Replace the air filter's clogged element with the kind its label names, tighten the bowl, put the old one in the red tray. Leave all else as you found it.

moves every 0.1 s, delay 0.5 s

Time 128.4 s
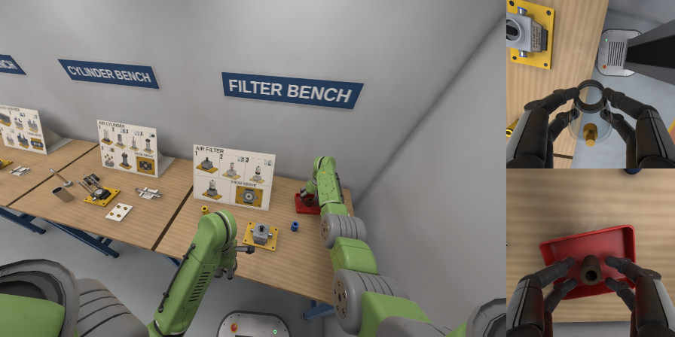C545 R573683377500600500403500525042t518470646i518529646m482530646r482471646e559613301 L476659296500600500494500400032t519524646i518476646m482475646r482523646e442622232

R544496477 Li503525490m503526490r503476491
R548500473 Li503525490m503526490r503476491
R549503473 Li503525490m503526490r503476491
R546507474 Li503525490m503526490r503476491
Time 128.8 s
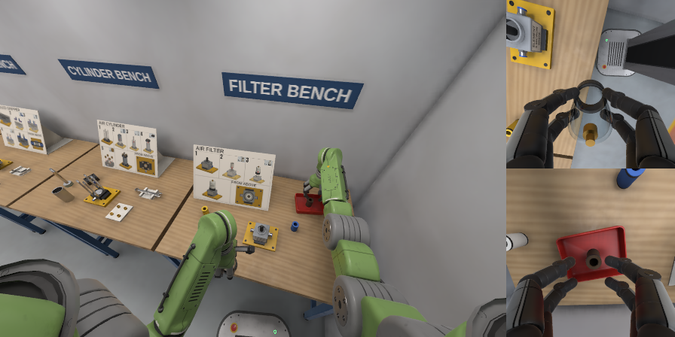C545 R576671375500600500403500525042t518470646i518529646m482530646r482471646e561611298 L477659296500600500494500400032t519524646i518476646m482475646r482523646e442622232

R540511477 Li503525490m503526490r503476491
R529511483 Li503525490m503526490r503476491
R518508490 Li503525490m503526490r503476491
R508504495 Li503525490m503526490r503476491
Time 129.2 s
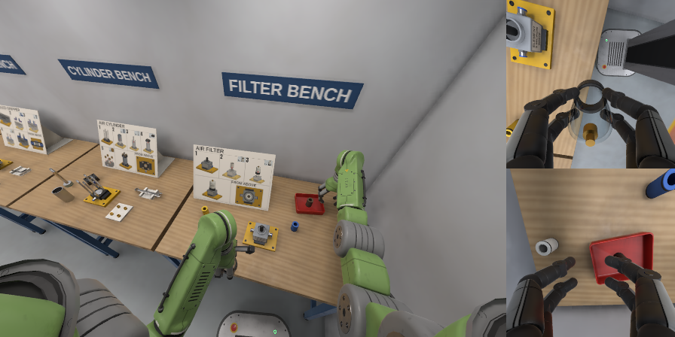C545 R594670365500600500403500525042t518470646i518529646m482530646r482471646e569613292 L476659296500600500494500400032t519524646i518476646m482475646r482523646e442623232

Li503525490m503526490r503476491
Li503525490m503526490r503476491
Li503525490m503526490r503476491
Li503525490m503526490r503476491
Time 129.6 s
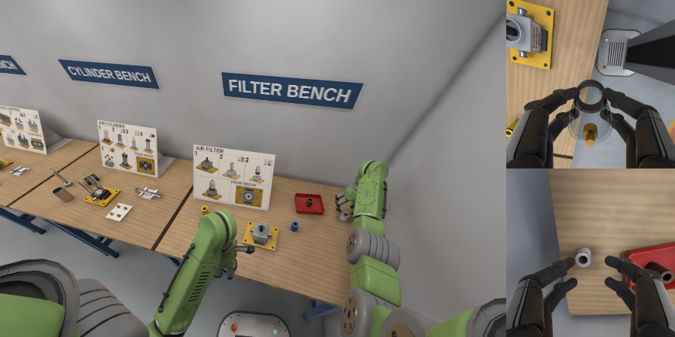C545 R610675357500600500403500525042t518470646i518529646m482530646r482471646e574615289 L476659296500600500494500400032t519524646i518476646m482475646r482523646e442623232

Li503525490m503526490r503476491
Li503525490m503526490r503476491
Li503525490m503526490r503476491
R499498499 Li503525490m503526490r503476491
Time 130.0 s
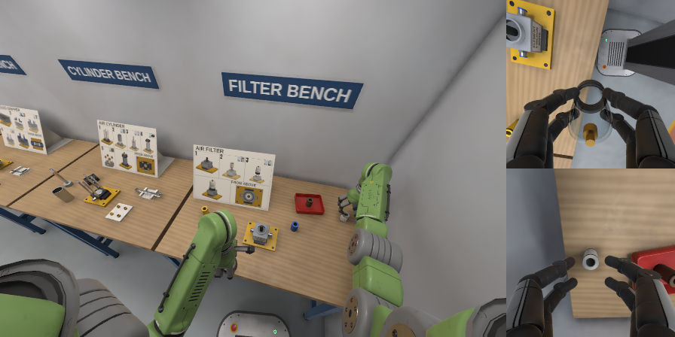C545 R611675357500600500403500525042t518470646i518529646m482530646r482471646e575615289 L476659296500600500494500400032t519524646i518476646m482475646r482523646e442623232

R498498499 Li503525490m503526490r503476491
Li503525490m503526490r503476491
R499499499 Li503525490m503526490r503476491
Li503525490m503526490r503476491
Li503525490m503526490r503476491
R499502499t500504500i500496500m500496500r500504500 Li503525490m503526490r503476491
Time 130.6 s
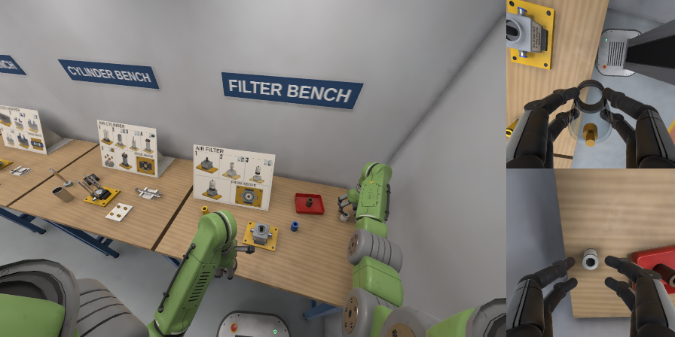C545 R611675357500600500403500525042t518470646i518529646m482530646r482471646e574615289 L476659296500600500494500400032t519524646i518476646m482475646r482523646e442623232

R499508499 Li503525490m503526490r503476491
R499515498t500504500i500496500r500504500 Li503525490m503526490r503476491
R499521498t500504500i500496500m500496500r500504500 Li503525490m503526490r503476491
R499521497t500504500i500496500r500504500 Li503525490m503526490r503476491
R499516498t500504500i500496500m500497500r500504500 Li503525490m503526490r503476491
R499510498t500504500i500496500m500497500r500504500 Li503525490m503526490r503476491
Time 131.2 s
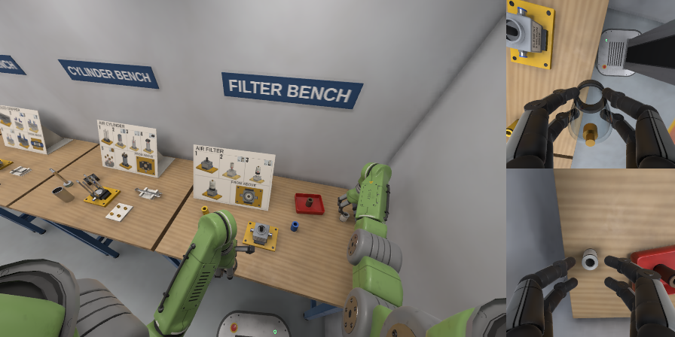C545 R611677357500600500403500525037t518473646i518526646m482527646r482473646e574615289 L476659296500600500494500400032t519524646i518476646m482475646r482523646e442623232

Rt500504501i500496501m500497501r500504501 Li503525490m503526490r503476491
Rt500504501i500496501m500497501r500504501 Li503525490m503526490r503476491
Rt500505500i500496500m500496500r500504500 Li503525490m503526490r503476491
Rt500506500i500494500m500495500r500506500 Li503525490m503526490r503476491
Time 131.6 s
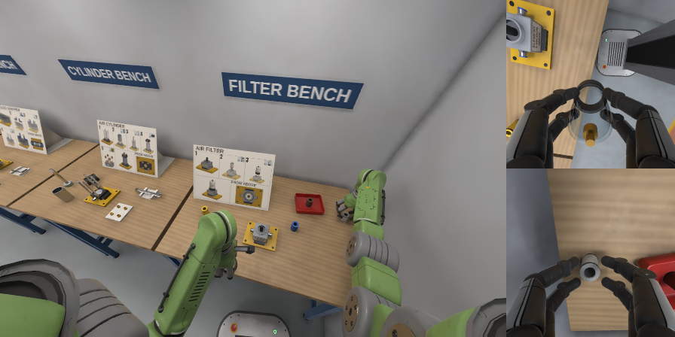C545 R611685356500600499403500525028t518478646i518522646m482524646r482478646e574618288 L476659296500600500494500400032t519524646i518476646m482475646r482523646e442623232

R500499499t500506500i500494500m500495500r500506500 Li503525490m503526490r503476491
Rt500505500i500495500m500495500r500505500 Li503525490m503526490r503476491
Rt500506500i500494500m500495500r500506500 Li503525490m503526490r503476491
Rt500506500i500499500m500495500r500506500 Li503525490m503526489r503476491
